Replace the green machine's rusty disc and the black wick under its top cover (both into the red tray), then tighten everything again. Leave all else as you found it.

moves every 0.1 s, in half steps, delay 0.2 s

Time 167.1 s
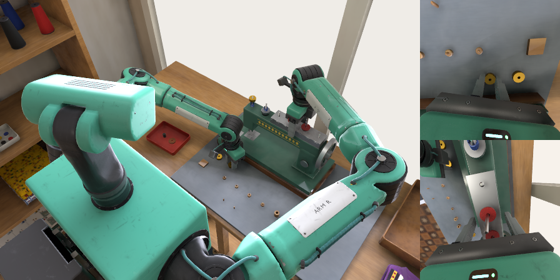C549 R562709439500600500566500575068e579646348 L506760441500600500444500583023e421680472

R500458496 L500470498
R498454496 L500464498e504480504
R498448498 L500440498500494500500e503470506
R498444498 L500412498500490500500e499460508
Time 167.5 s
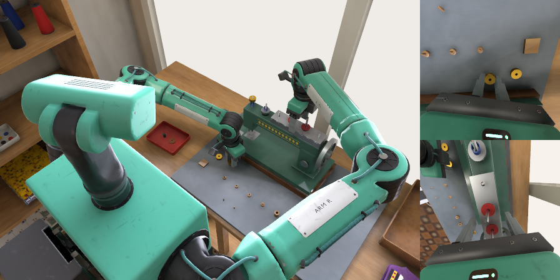C549 R562702439500600500566500575068e579643347 L506756441501600500444500583023e421678473

R500444496 L500394498500488500500e495450511
R499444494500498500472 L500386498500486502500
R505440477500484500500 L502382500500486502500
R511440456500470500500 L508382499500486500500
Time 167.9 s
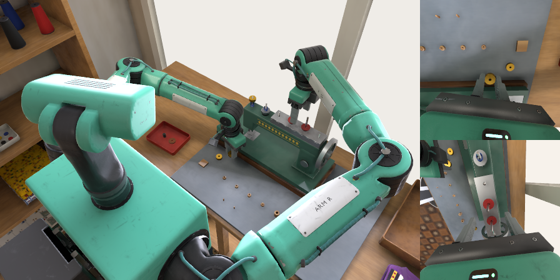C549 R562690439500600500566500575068e578636347 L506737441501600500438500579023e420667475

R519468423500462500500 L521384504500486500500
R526500398500460500500 L539388507500488500500e536444496
R531522386500458500500e549512400 L562402513500488500500
R531526386500458500500 L579418517500486500500
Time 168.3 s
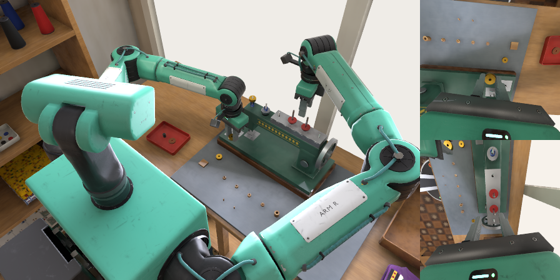C549 R564681431500600500552500586040e581633340 L507716442501600500431500573023e421659476

R527526388500460500500 L591436522500486500500
R525532390498460500500 L600450527502486500500
R526540394498460500500 L604458528502488500500
R525550400498460500500 L602466528502488500500
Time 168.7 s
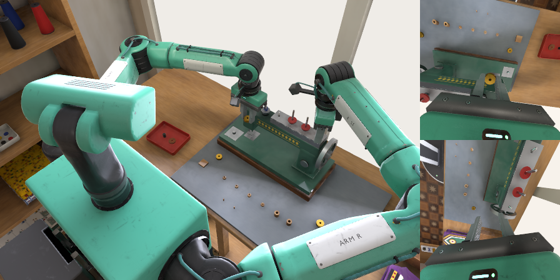C549 R570686408501600501524499597040e591636317 L523698446500600499425500566023e434649473

R522566409498462500500 L585488522502486498500
R517578421498462500500 L560510517502488498500
R511592438500460500500e503538441 L529516511502492498500
R507600457500460500500 L507508505
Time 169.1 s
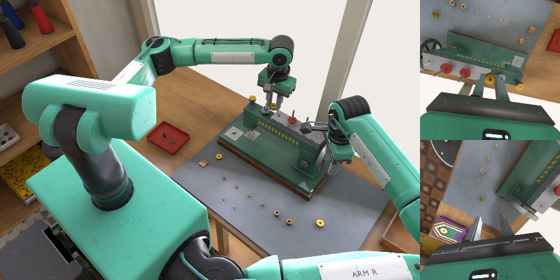C549 R576697387500600500496500600040e595643297 L544692451499600499419500559023e452646464

R503608471500460500500
R500608484498460500500
R499594492500460500500
R498570498500462498500 L498500500
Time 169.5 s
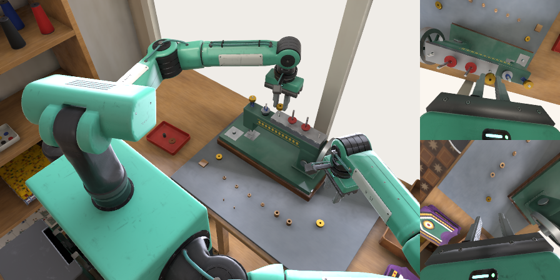C549 R578718377500600500467499595040e595652286 L548694452500600500417500556023e455647463

R498536500500476498500 L498510498
L496520498e504504498
Re501498508 L494518499e502506500
L496508500
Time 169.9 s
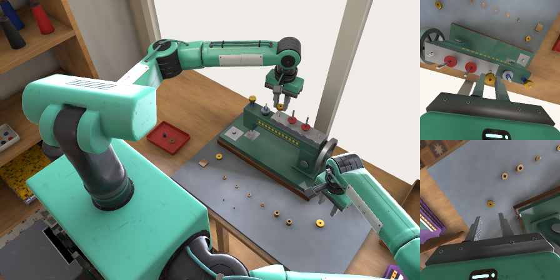C549 R578733376500600500445500583040e595658287 L548695452500600500417500556023e455648462

hold
hold
hold
hold
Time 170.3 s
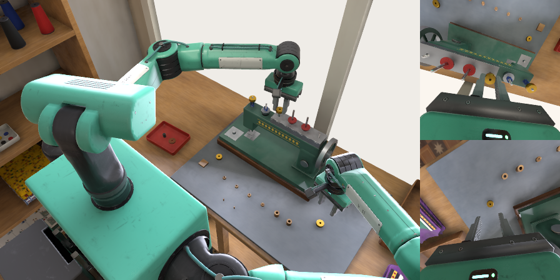C549 R578733376500600500445500583040e595657287 L548698452500600500417500556023e455648463

hold
R496498500 L494498501
R494498501
L494498501
R496496500
hold
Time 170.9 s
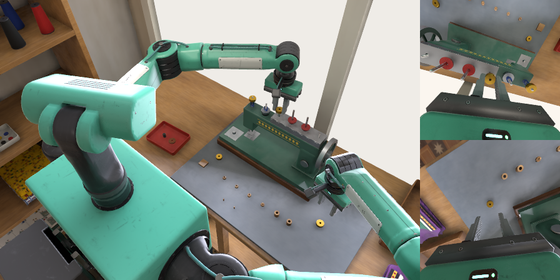C549 R578733377500600500445500583040e595657288 L548698452500600500417500556023e455649463

hold
L498502498
L498506498
L498508500
L496508502
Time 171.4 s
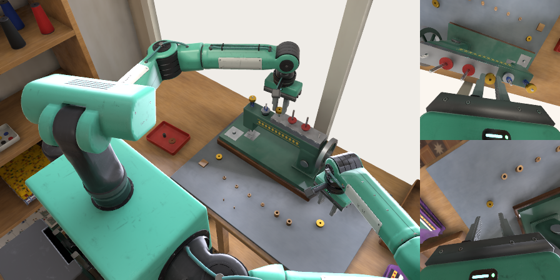C549 R578733377500600500445500583040e595657288 L548698452500600500417500556023e455649463

hold
L496500500
hold
hold
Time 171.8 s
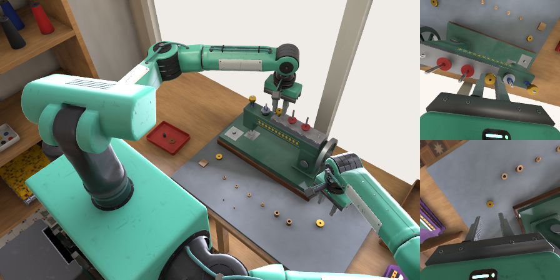C549 R578733377500600500445500583040e595657288 L548700452500600500417500556023e455650463

L496504498
L496512498
L496512498
L496506500500506500500
L498500498500532500500
L496500498500562500500
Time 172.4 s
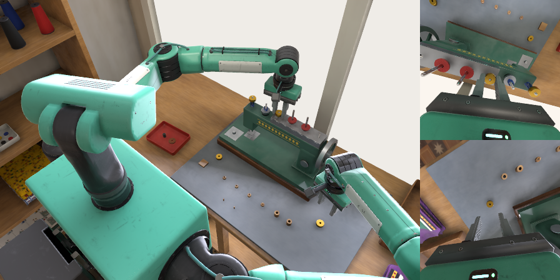C549 R578733377500600500445500583040e595657288 L548702452500600500417500556023e455651463

L496500498500588500500e504500498
L496500498500602500500
L496500498500606500500
L496500498498608500500
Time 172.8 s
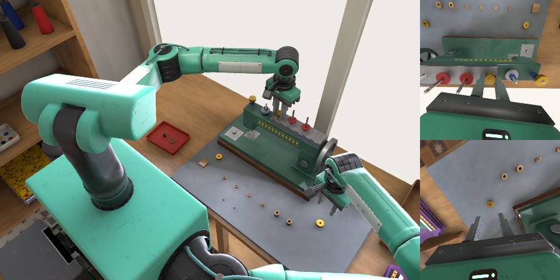C549 R578733377500600500445500583040e595657288 L548702452500600500444500583023e455651463

L496500498498608500500
L496500498500608500500
L496500498500608500500
L496500498498608500500
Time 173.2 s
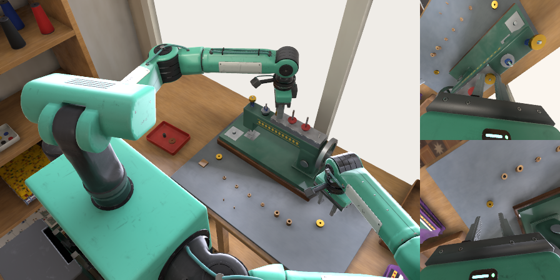C549 R578733377500600500445500583040e595657288 L548702452501600500517500598023e455652463

L496500498498608500500
Re501500506 L496500498500608500500e506486497
L496500498500608500500
L496500498500608502500
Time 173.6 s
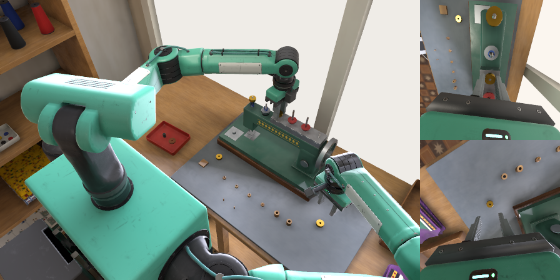C549 R578733377500600500445500583040e595657288 L548702452501600500581500558023e455653463

L496500498500608502500e507502495
L496500498498608500500
L494500499498608500500
L494500499498608500500e504502500
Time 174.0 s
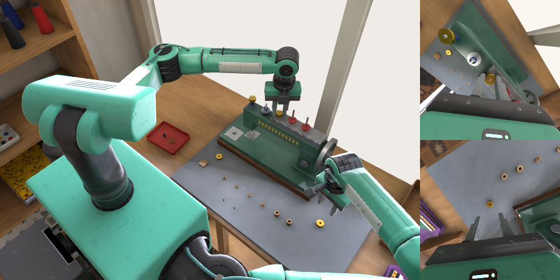C549 R578733377500600500445500583040e595657288 L548702452500600500599500485023e455651463

Re500498504 L494500499500608500500
L496500498500606500500e504502498
R496500498500500500500 L496500498498588502500
L496500498498566502511
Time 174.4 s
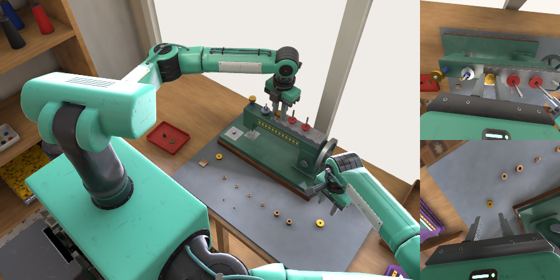C549 R578733377500600500445500583040e595656288 L548702452500600500560500420023e454651463

L496500498500538500500
hold
hold
L496496500500494500500
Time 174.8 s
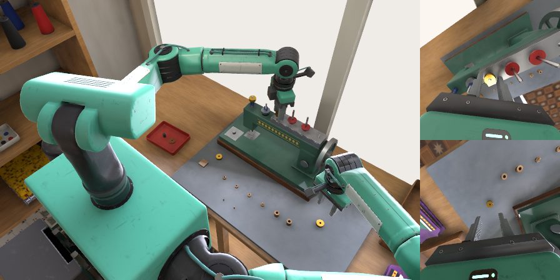C549 R578733377500600500445500583040e595656288 L548703452500600500514500401034e455652463

Re501502506 L496498500500466500500e506496497
L496498500500432500500
L496498500500406500500
L498496498500390500500e504502498
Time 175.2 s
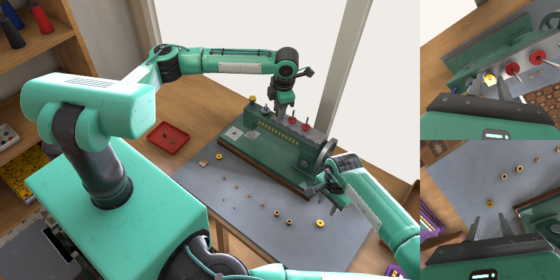C549 R578733377500600500445500583040e595656288 L547703452500600500523500403034e455652463

Re500506502 L496498498500384500500
L498498498502384500500e506500497
Re500512502 L496500500502386500500
Re500506504 L498494500502386500500e504494498
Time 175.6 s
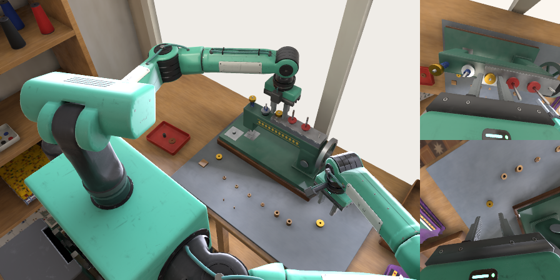C549 R578733377500600500445500583040e595656288 L548702452500600500583500444034e455652463

L496500500500384500500
L498494500500386500500
L496500498500384500500e502502498
L496498500502384500500
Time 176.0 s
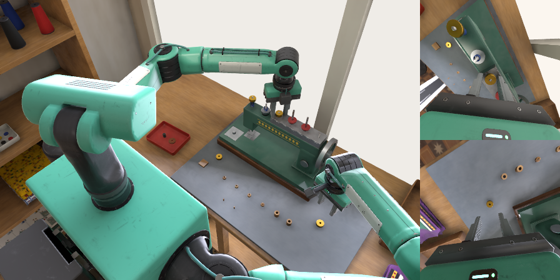C549 R578733377500600500445500583040e595657288 L548702452500600500597500523034e455651463

L496498500502384500500
Re501500506 L498498498500386500500e504500498
L498498498500384500500
L496498500502386500500
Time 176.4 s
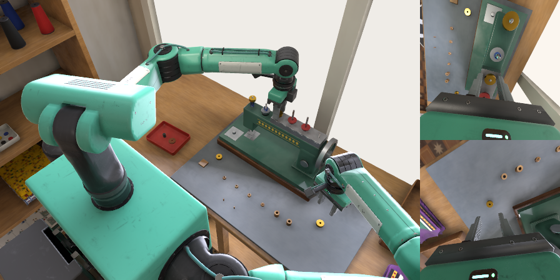C549 R578733377500600500445500583040e595657288 L548702452500600500549500587034e455652463

L496498500502386500500e502502498
L496498500500386498500
L496498500500384498500e504500500
Re500502504 L496500498500384500500
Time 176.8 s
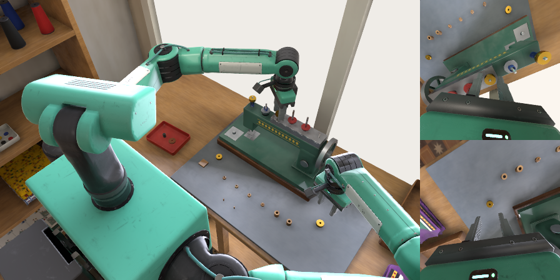C549 R578733377500600500445500583040e595657288 L548702452500600500470500595034e455651463

L498498498502384500500e507494495
L498500498500384500500
L498492500502384500500
L496498500500384500500e502504498
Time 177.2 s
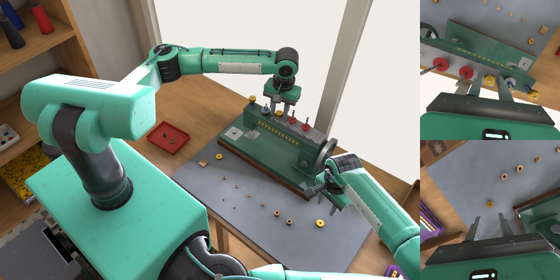C549 R578733377500600500445500583040e595657288 L547703452500600500409500542034e455652463

L496498500502386498500
L496498500502388498500e506496497
L496500498500406500500
L498496498500428500500
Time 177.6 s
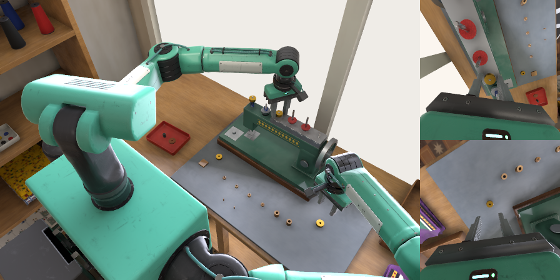C549 R578733377500600500445500583040e595657288 L548702452500600500408500461034e455651463

R498496500 L498496498500460500500
hold
hold
L496498500500500498466
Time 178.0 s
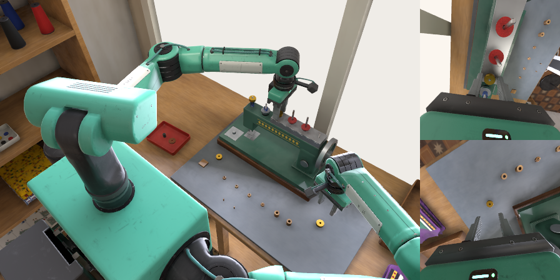C549 R578733377500600500445500583040e595658288 L548702452499600500439500420034e455650463

hold
L496498498500500500500
hold
hold
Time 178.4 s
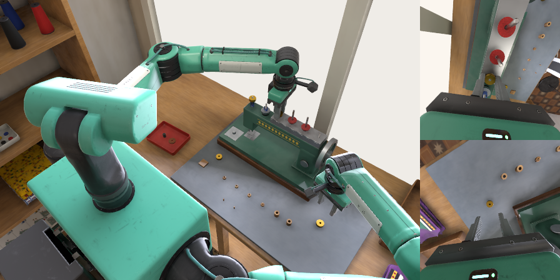C549 R578733377500600500445500583040e595658288 L548702452500600500440500420023e455651463

hold
L496498498500534500500
L496498498500570500500
L496498498498596500500
L496498498498610500500e504502498
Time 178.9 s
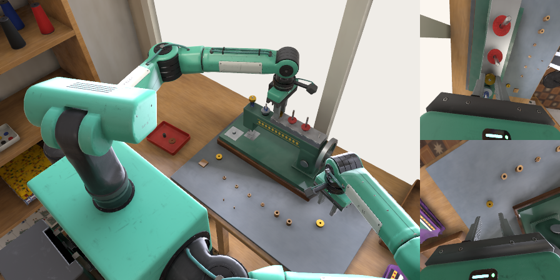C549 R578733377500600500445500583040e595658288 L548702452500600501429500430023e455651463

L496498498500614500500
L496498498500616500500
L496498498498616500500e504500498
L496498498498616502500
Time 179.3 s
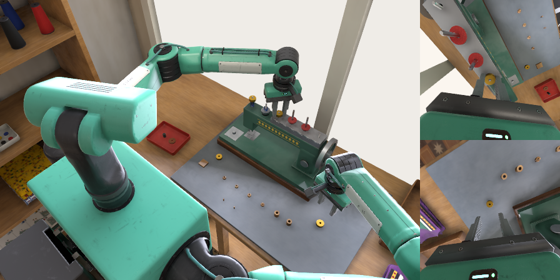C549 R578733377500600500445500583040e595658288 L548702452500600501400500499023e455651463

L496498498500616502500
L496498498500616500500
L496498498498616500500e504504498
L496498498498614500500
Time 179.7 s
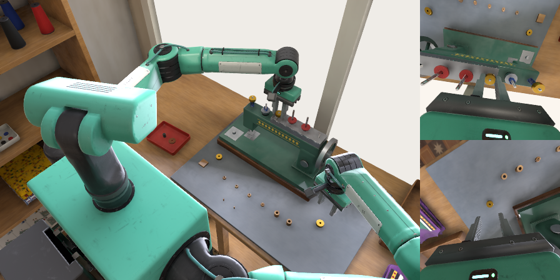C549 R578733377500600500445500583040e595658288 L548702452500600500433500574023e455651463

L496498498500616500500
Re501502506 L496498498500614500500e506502497
L496498498498614500500
L496498498498614500500
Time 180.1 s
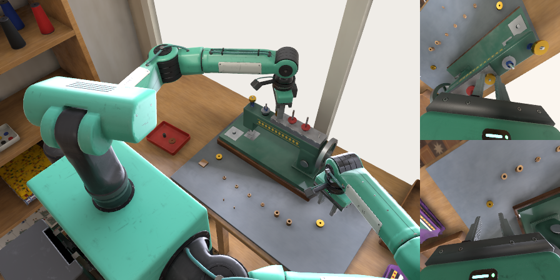C549 R578733377500600500445500583040e595658288 L548702452501600500509500600023e454652463

L496498498500616500500e504502498
L496498498498616500500
L496498498498614502500
L496498498500614502500e505498495
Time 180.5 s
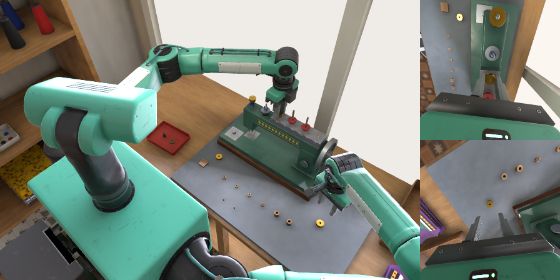C549 R578733377500600500445500583040e595658288 L548702452501600500579499561023e454652463

L496498498500616500500
L496498498498618500500
L496498498498618500500e506504497
Re500502504 L496498498500616500500
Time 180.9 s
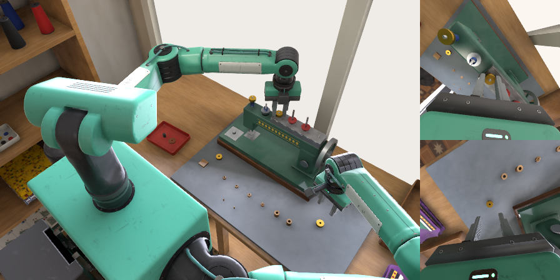C549 R578733377500600500445500583040e595658288 L548702452500600500599500484023e455652463

L496498498500616500500e504500498
Re500512502 L496498498498610502500
L496498498498594500500e504500498
L496498498500572500511
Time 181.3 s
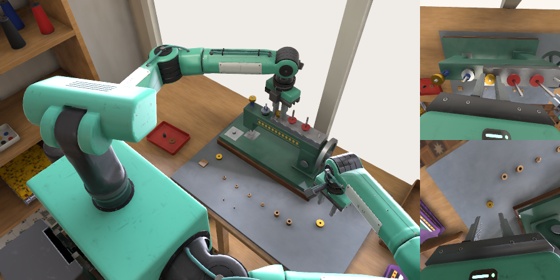C549 R578733377500600500445500583040e595657288 L548702452500600500555500417023e455653463

L496498498500542500500
hold
hold
L496498500500494500500
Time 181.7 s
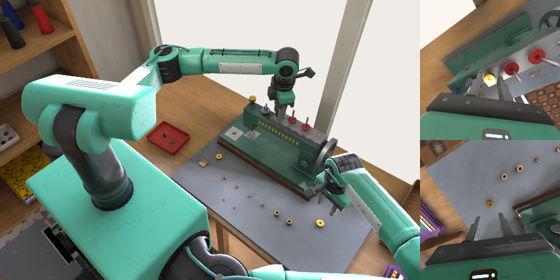C549 R578733377500600500445500583040e595657288 L548702452500600500514500401034e455652463

L496498500500466500500
L496498500500432500500e504498496
Re500506504 L498498500500404500500
L498498498500392500500
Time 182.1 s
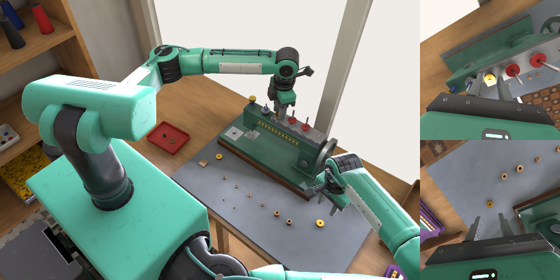C549 R578733377500600500445500583040e595657288 L548702452500600500530500405034e455653463

L496496498502386500500
L494502499502384500500
L496496500502384500500e502500498
L498496500500384500500
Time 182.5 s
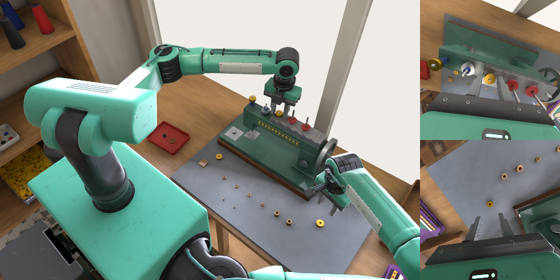C549 R578733377500600500445500583040e595658288 L548703452500600500592500462034e455653463

L498496500500384500500
L496500500500386500500e506500497
L496498500502386500500
L496498500502386500500
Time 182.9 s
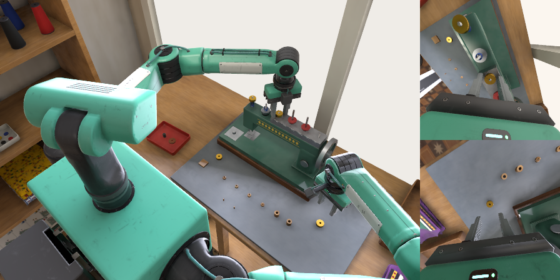C549 R578733377500600500445500583040e595658288 L548703452500600499591501542034e455652463

L496498498502384500500
L496498498500386500500e504498498
L498498498500384498500
L498498500502386498500
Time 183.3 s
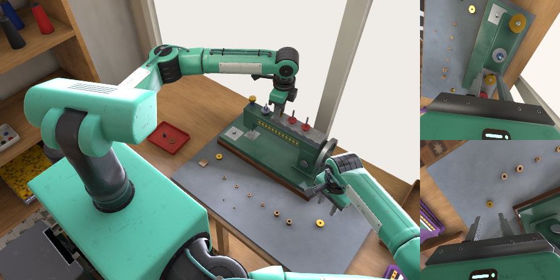C549 R578733377500600500445500583040e595658288 L548702452500600500540500592034e455653463

L496500500502384500500e504504498
L496498500500384500500
L496498498500386500500e505498495
L496500498500386500500
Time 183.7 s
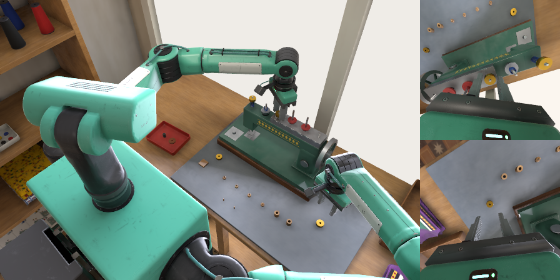C549 R578733377500600500445500583040e595658288 L548702452500600500459500591034e455652463

L498496500500386500500
L498494500500384498500e504496500
L496498500502384500500
L494500501502384500500
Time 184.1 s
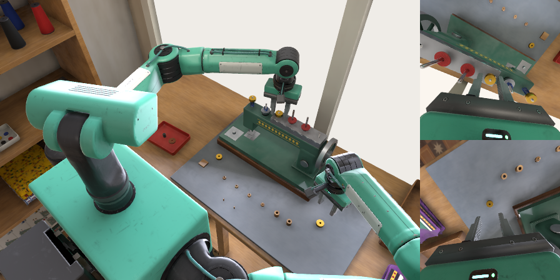C549 R578733377500600500445500583040e595659287 L548702452500600500405500533034e455652463

L496502498500384500500e504504496
L498498500500388498500
L498496500502404500500
L496494498500428500500
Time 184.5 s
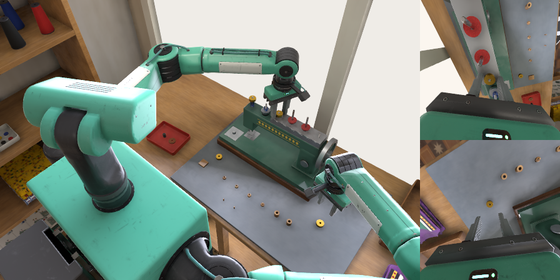C549 R578733377500600500445500583040e595658288 L548703452500600500412500453034e455651463

L496498498500460500500
hold
hold
L496498498500500500466
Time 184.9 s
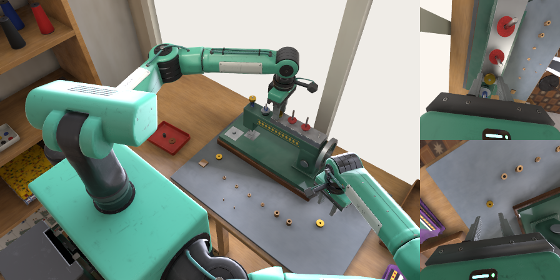C549 R578733377500600500445500583040e595659287 L548702452499600500440500420034e455652463

hold
hold
hold
hold
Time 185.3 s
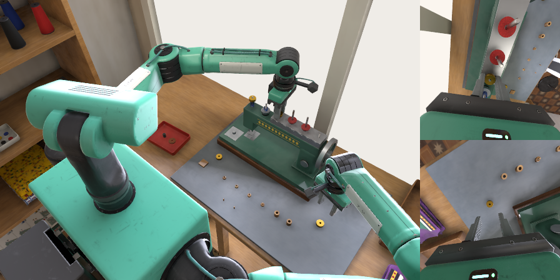C549 R578733377500600500445500583040e595659287 L548703452499600500441500420023e455652463

hold
L496498498500536500500
L496498498500572500500
L496498498500596500500
L496498498498608500500e504502498
